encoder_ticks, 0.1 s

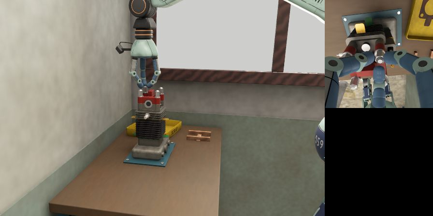R joints 18 48 59 1 67 118, 606 -201 243, -1 -1 -100, -73 -68 1, 15, tips 0 -16 146, 14 8 146, -13 8 146. Torso joints 299. Base. Camera 520 792 411, 2 -97 -25, -100 -3 1
2253,2596,2723,2064,2812,3395,15,0,-16,146,14,8,146,-13,8,146,299,0,0,2048

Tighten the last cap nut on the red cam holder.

2253,2595,2725,2063,2809,3080,18,0,-17,147,15,9,147,-14,9,146,299,0,0,2048
